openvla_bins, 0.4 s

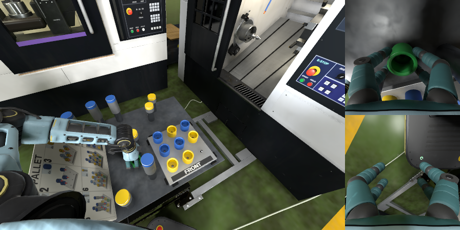R 234 745 678, 0 66 75, -96 -22 20, 63, tips 19 -40 131, 19 40 131, -19 40 131, -19 -40 131. L -181 222 683, 0 66 76, -9 -75 65, 37, tips 19 26 132, 19 -27 132, -19 -28 132, -19 27 132. Base. Head 17 49. Camera 1509, 0 -66 -75

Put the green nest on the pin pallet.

128 128 128 128 128 128 144 128 128 128 128 128 128 128 128 128 128 128 128 128 128 128 128 128 128 44 128 120 125 128 140 122 128 140 123 128 116 123 128 128 128 128 128
